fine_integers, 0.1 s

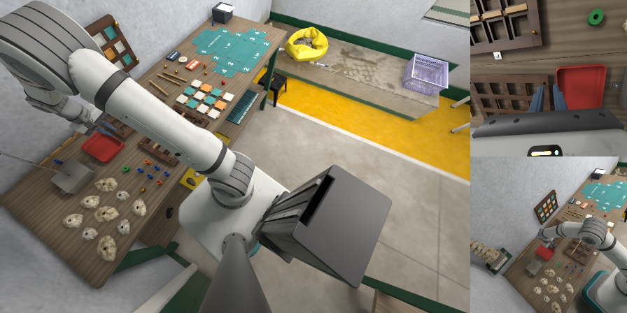R 629 151 905, 2 -16 -99, -15 98 -16, 18. Base. Camera -39 103 1486, 26 -32 -91, -77 -63 0
62874,15109,90538,-2349,31118,-2536,1790,0,0,0

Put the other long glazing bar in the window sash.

65884,18165,90399,-7216,29925,-2962,1790,-13,0,1
